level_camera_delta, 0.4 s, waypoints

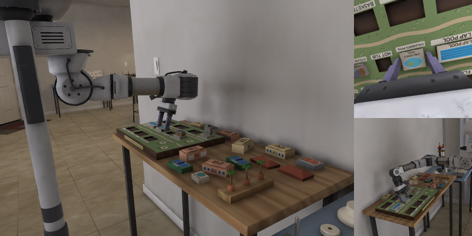R -86 315 1248, -26 95 -16, -51 0 86, 67. Base. Camera 1178, -1 21 98, 100 5 0

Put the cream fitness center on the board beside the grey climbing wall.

R519465497503501495500 B500500500
